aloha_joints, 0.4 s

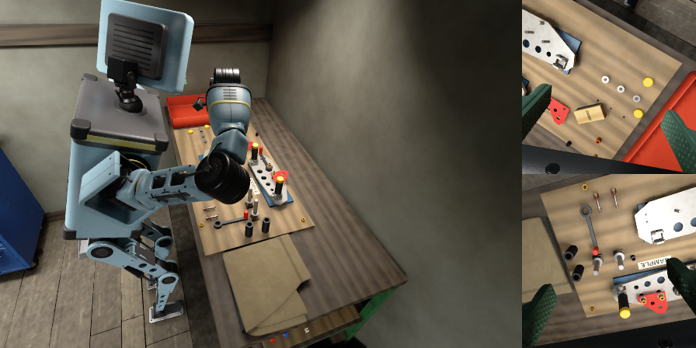R joints 146 40 -83 111 -54 106 -102, 360 -163 376, 0 0 -100, 1 100 0, 110. L joints 62 100 -3 118 -50 107 -129, 286 408 344, 4 -28 -96, -25 93 -28, 110. Torso joints 450. Base. Camera 164 -874 903, 32 67 -67, 93 -35 9
[1.081, 1.742, -0.060, 2.066, -0.874, 1.865, -2.249, 1.00, 2.544, 0.695, -1.455, 1.933, -0.942, 1.844, -1.777, 1.00, 0.450, 0.000, 0.000, 0.000]

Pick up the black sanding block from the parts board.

[1.346, 1.597, -0.309, 2.092, -0.896, 1.884, -2.175, 1.00, 2.544, 0.695, -1.455, 1.933, -0.942, 1.845, -1.778, 1.00, 0.450, 0.000, 0.000, 0.000]
